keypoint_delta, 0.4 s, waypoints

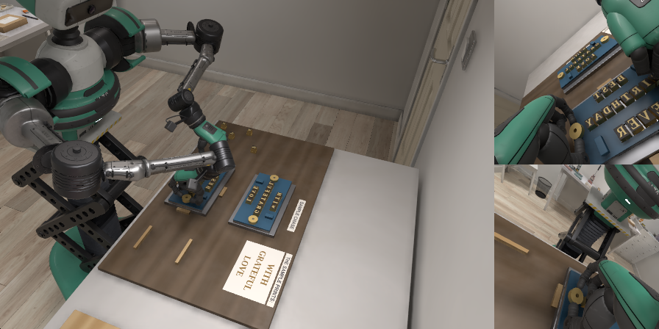R -146 795 807, -3 100 2, -86 -3 50, 15, tips 18 26 107, 18 66 108, 6 45 63, -10 42 56, -22 41 51. L -79 795 975, 4 100 -1, -93 4 36, 15, tips 18 -26 107, 18 -67 108, 6 -45 62, -10 -42 56, -22 -42 51. Base. Camera 832, 2 63 77, 100 -3 0

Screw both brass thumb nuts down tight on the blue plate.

R501501503503499498496499503t499499500i499503500m500499506r500500503l500498505 L502501503496499501505499498t499500500i499498500m500501506r500502505l501501504 B500500500
